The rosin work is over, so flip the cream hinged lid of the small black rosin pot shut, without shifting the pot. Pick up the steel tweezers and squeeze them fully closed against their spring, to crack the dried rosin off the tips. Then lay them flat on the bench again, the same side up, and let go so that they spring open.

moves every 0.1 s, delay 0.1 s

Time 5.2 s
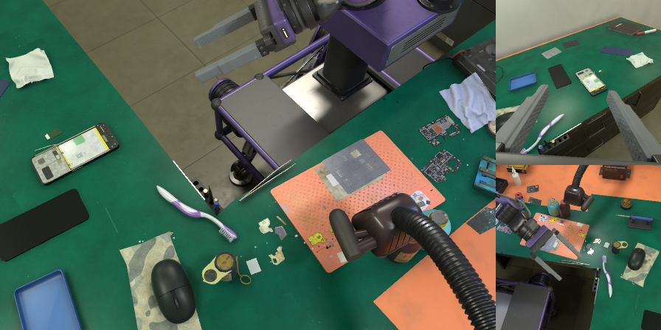C559 R484625370411542483490519598080e552528434

hold
R500500498
R499502492499498499500
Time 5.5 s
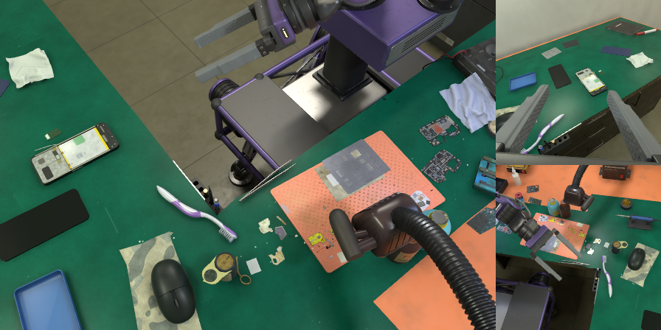C559 R484625370411542483490519598080e552528434

R499506482498496496500
R498510470496494494500
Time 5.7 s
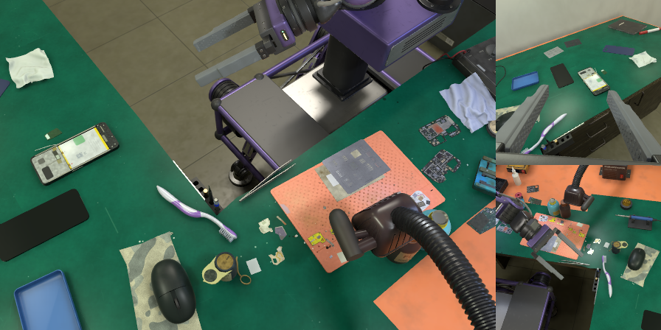C559 R483626367412543480488520597080e551529433

R497513458495492493500e494505481
R497516449495489491500e494507477
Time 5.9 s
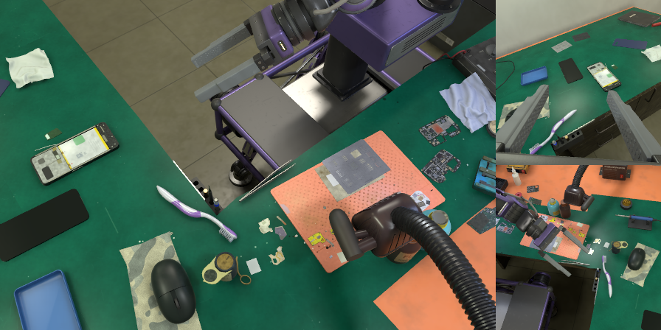C559 R483628360415547475485524596080e550529431

R498518441495486490500e494509474
R498519437495485489500e493512471
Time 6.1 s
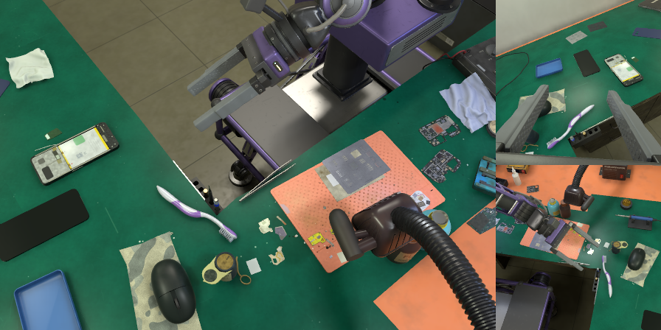C559 R483632348422552466479529593080e549531425

R501521435497483488500e494514468
R503522437499482488500e495516466
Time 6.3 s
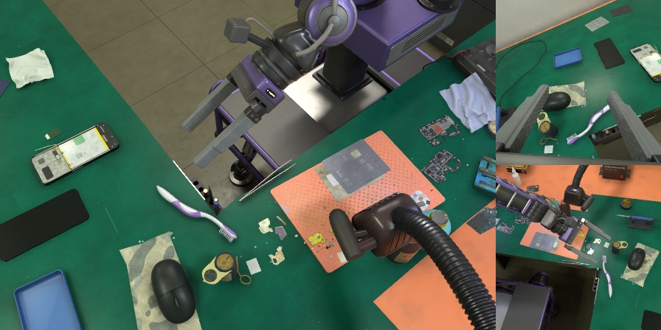C559 R482637334431557456471534590080e547533419

R504524442502481489500e497519465
R506525448505481490500e499522465
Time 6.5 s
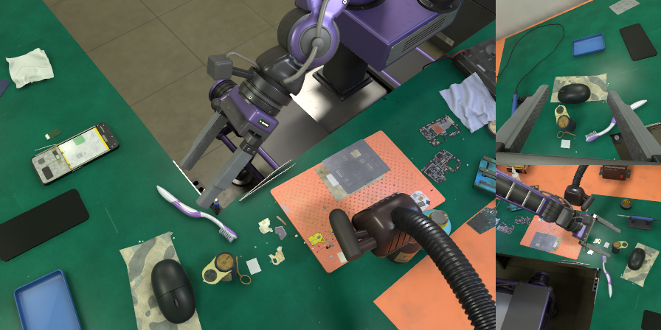C559 R483642321442563448462536585080e546537411

R507525457508481491500e501523466
R508525466512482493500e503524467
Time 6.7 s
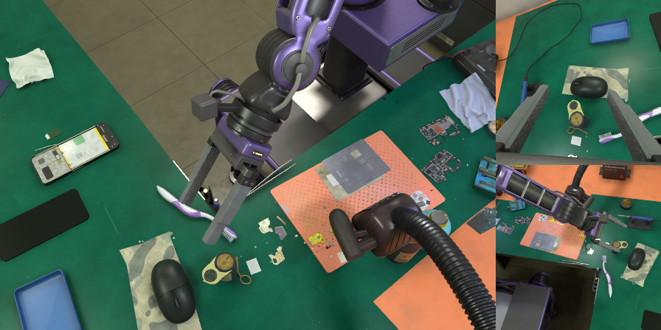C559 R485647310455569444453535581080e547542403

R507525477515484494500e504524469
R506523485515486496500
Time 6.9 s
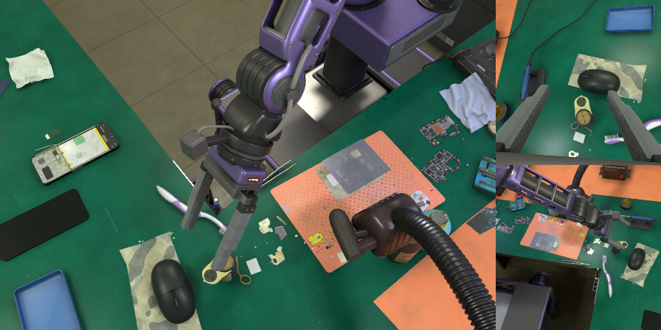C559 R486653304465577446444529578080e548547396

R504520493516488498500
R503517498517490499500
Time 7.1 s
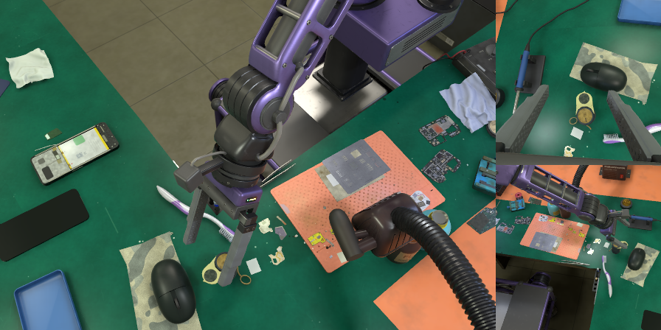C559 R487658301472584453437521575080e549552390

R501512502516492500500
R500509505513494501500
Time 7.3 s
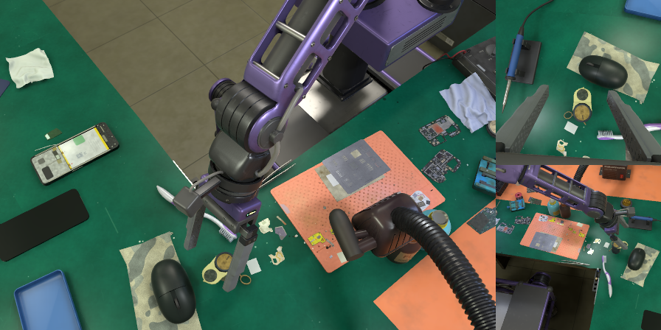C559 R488661301475589462432512572080e551558385

R500506505510496502500
R500503503507498501500
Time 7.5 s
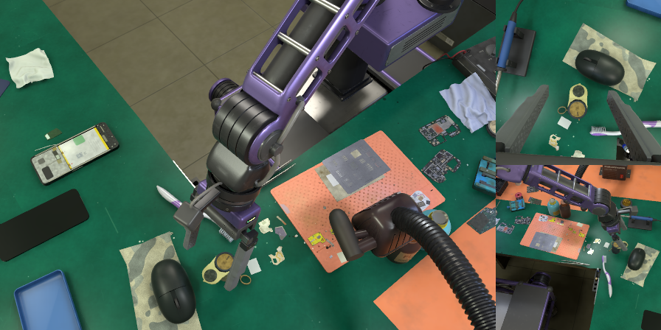C559 R488663302476592470429505570080e552561382

R500501502504499500500
hold
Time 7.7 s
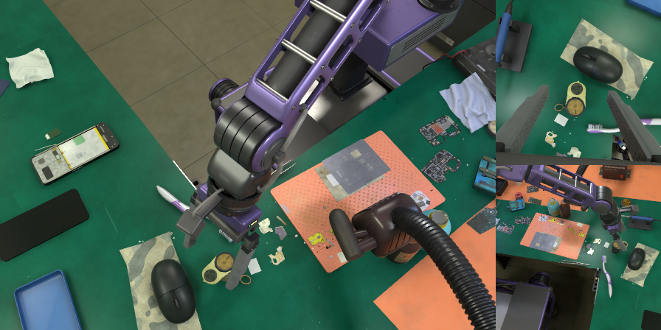C559 R488664303476593473428501569080e554563380

hold
R500506498502500499460
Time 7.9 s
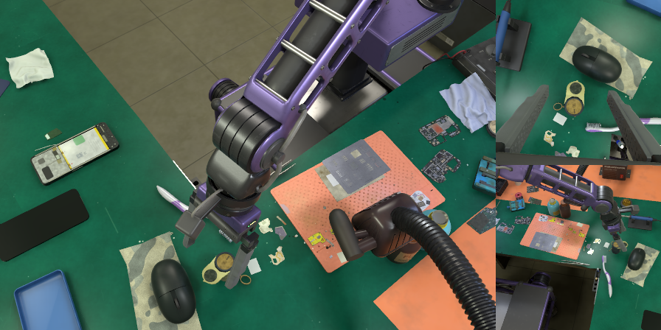C559 R488664303476593474428500569080e554563380

R499512497503500497500e498516489
R499517496504501496500e497520487
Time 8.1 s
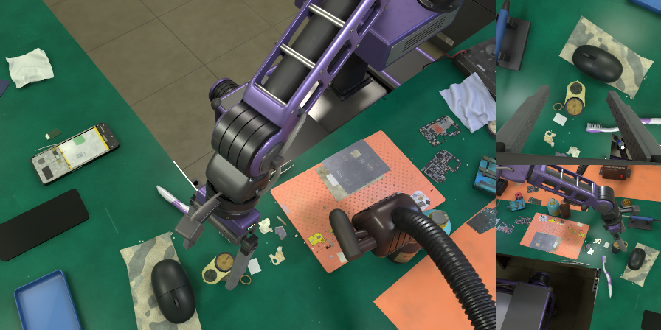C559 R488665303477594476428500569072e553564379

R500517497504501496500e494519489
R499516498504500496500
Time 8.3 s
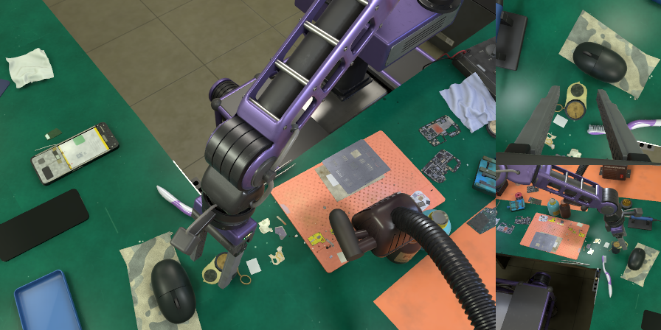C559 R488669302479596479428500570043e553569376

R500513499503500496500
R500509500502501497500
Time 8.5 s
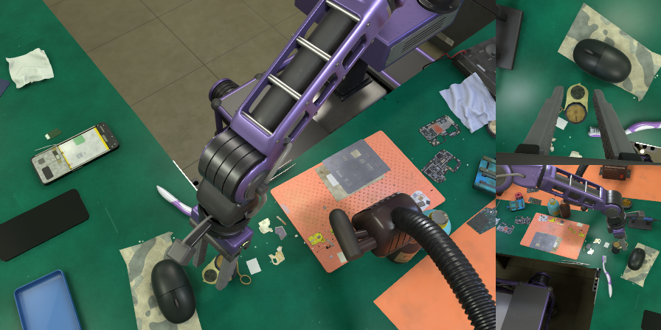C559 R487672302482597482428500570040e551573374

R501506500
R501502500501500500500
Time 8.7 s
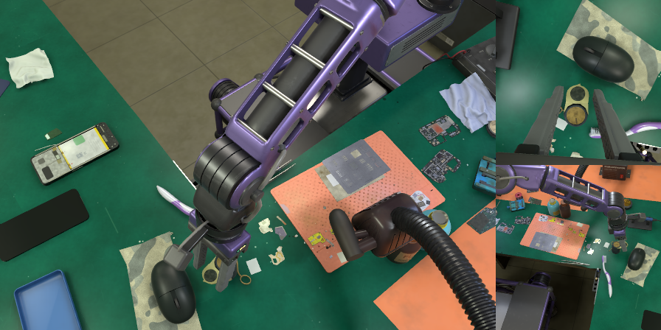C559 R487674302484597483429500570040e549574373

hold
hold
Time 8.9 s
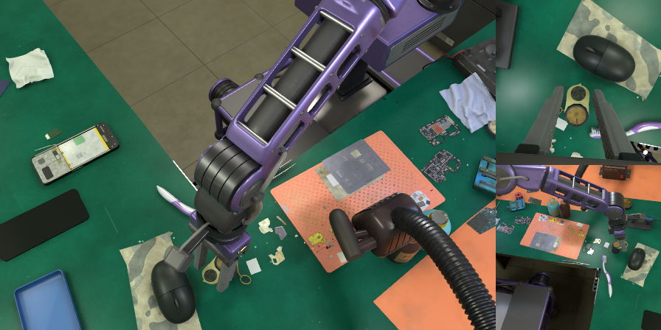C559 R488674302484597484429500570040e550575373

hold
R500500500500500500460
hold
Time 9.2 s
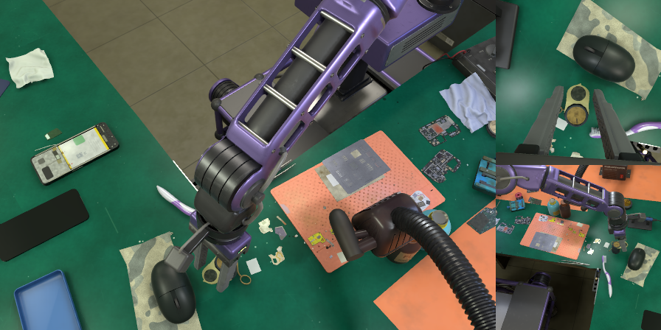C559 R488674302484597484429500570040e550575373

hold
hold
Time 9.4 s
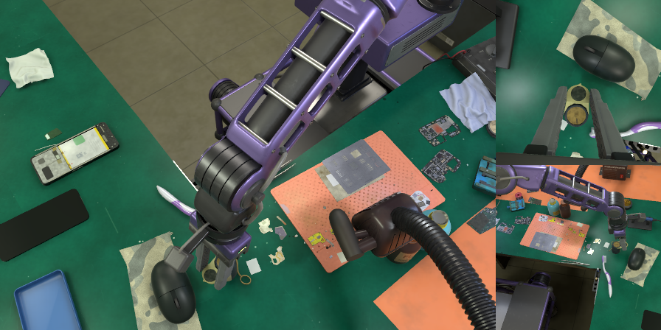C559 R488674302484597484429500570030e550575373

R500500500499500501500
R501500501497500502500
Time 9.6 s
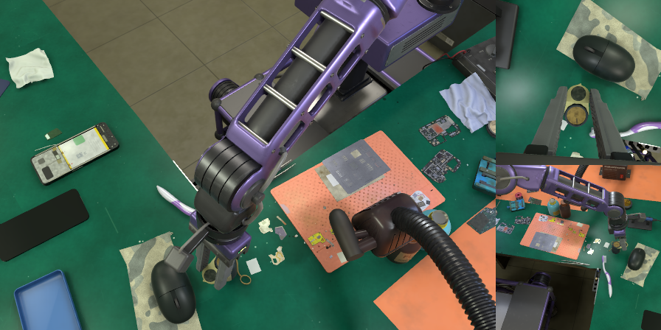C559 R487674302484597484429500570030e550575373

R501500501495500505500
R502500501493500507500
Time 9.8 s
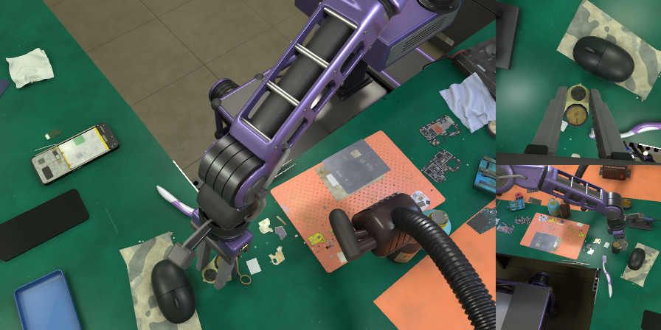C559 R488674302481596481429500570030e551574374

R502501501491500509500
R501501501489500511500
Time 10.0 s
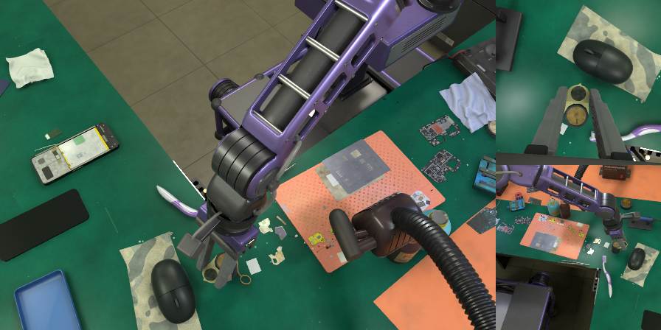C559 R488674302475594475429500570030e554571375

R501501502488500512500
R501502502489500511500
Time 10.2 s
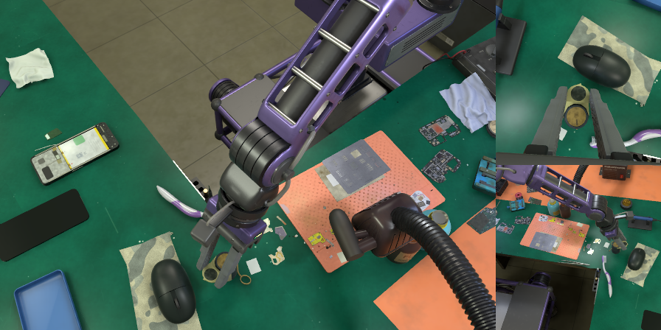C559 R488673302467588466429500570030e557568377

R501503502489500511500
R501503502489500512500
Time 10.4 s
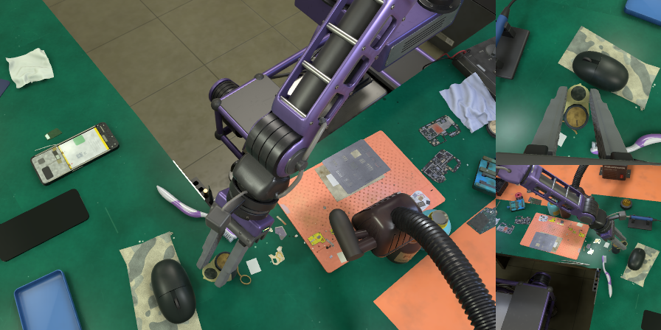C559 R488673302459581458428500570030e558565379

R501503503489501511500
R501504503490501511500
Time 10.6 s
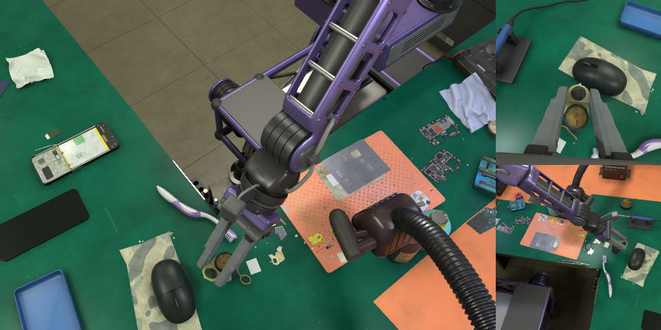C559 R488672302452572450428500570030e557562381

R501504503490500511500
R502504503489500511500
